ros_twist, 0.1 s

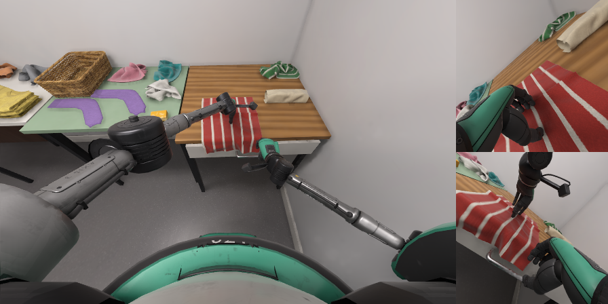R 487 -140 795, 39 2 -92, 92 3 39, 30, tips 15 24 125, 21 69 126, 4 69 125, -13 70 122, -28 72 110. L 686 -16 820, 14 -1 -99, -99 4 -14, 47, tips 15 -15 125, 21 -78 126, 4 -78 126, -13 -78 121, -28 -80 109. Base. Head 0 52. Camera 102 0 1349, 57 0 -82, 0 -100 0

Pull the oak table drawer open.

right_twist: {linear: {x: 0.000, y: 0.000, z: 0.000}, angular: {x: 0.00, y: 0.00, z: 0.00}}
right_gripper: {position: 0.030}
right_thumb: {thumb_x: 0.000, thumb_y: 0.000, thumb_z: 0.000}
right_index: {index_x: 0.000, index_y: 0.000, index_z: 0.000}
right_middle: {middle_x: 0.000, middle_y: 0.000, middle_z: 0.000}
right_ring: {ring_x: 0.000, ring_y: 0.000, ring_z: 0.000}
right_little: {little_x: 0.000, little_y: 0.000, little_z: 0.000}
left_twist: {linear: {x: 0.021, y: 0.001, z: -0.001}, angular: {x: 0.00, y: -0.09, z: -0.02}}
left_gripper: {position: 0.044}
left_thumb: {thumb_x: 0.000, thumb_y: 0.000, thumb_z: 0.000}
left_index: {index_x: 0.000, index_y: 0.000, index_z: 0.000}
left_middle: {middle_x: 0.000, middle_y: 0.000, middle_z: 0.000}
left_ring: {ring_x: 0.000, ring_y: 0.000, ring_z: 0.000}
left_little: {little_x: 0.000, little_y: 0.000, little_z: 0.000}
cmd_vel: {linear: {x: 0.000, y: 0.000}, angular: {z: 0.00}}
head: {pan: 0.00, tilt: 0.00}
